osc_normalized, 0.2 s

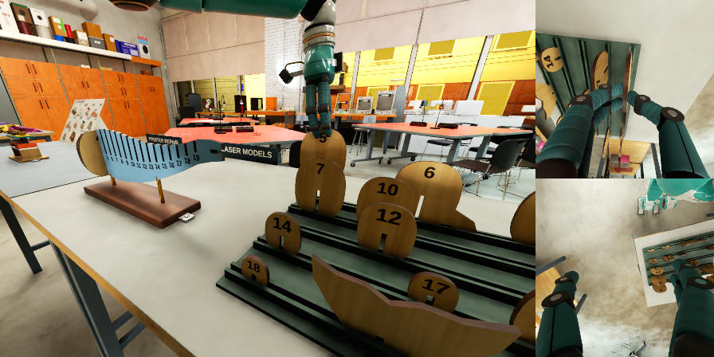R 292 -329 1333, 0 0 -100, 0 100 0, 126, tips 0 -75 146, 12 74 147, -12 74 147. L 572 253 1019, -1 -16 -99, 97 23 -5, 0, tips 0 10 144, 12 -7 147, -12 -7 146. Base. Head 41 20. Camera 178 61 1064, 71 62 -34, 66 -75 0

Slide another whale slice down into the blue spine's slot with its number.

[0.000, 0.000, 0.000, 0.000, 0.000, 0.000, -1.00, 0.000, 0.000, 0.000, 0.000, 0.000, 0.000, 0.000, 0.000, 0.000, -0.173, 0.270, 0.120, -0.002, 0.011, 0.192, 1.00, 0.000, 0.000, 0.000, 0.000, 0.000, 0.000, 0.000, 0.000, 0.000, 0.000, 0.000, 0.000, 0.000, 0.000]
